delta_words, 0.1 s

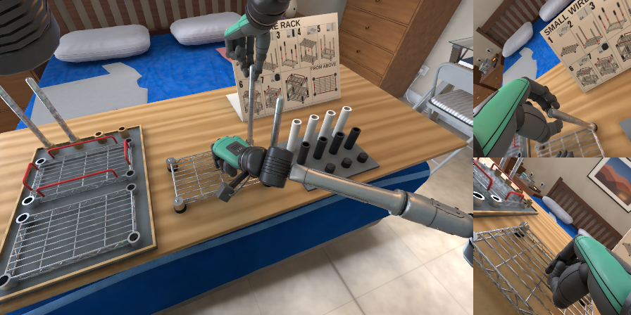R -53 449 389, -25 92 31, -59 -40 70, 0, tips 21 44 80, 17 51 125, 6 44 74, -10 40 66, -22 38 60. L 31 239 495, -1 100 -1, 43 -1 -90, 13, tips 15 -30 124, 24 -62 125, 6 -54 125, -10 -40 66, -22 -39 59. Base. Head 6 39. Camera 683, -1 73 68, 100 1 0

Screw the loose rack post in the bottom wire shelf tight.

R right 2 down 16 tipnear 1 tipright 1t500500500i500498499m500500500r500500500l500500500 L left 1 down 2 away 3 cw 20 close 13t501488497i499506498m500505497r500500497l501500497 B500500500
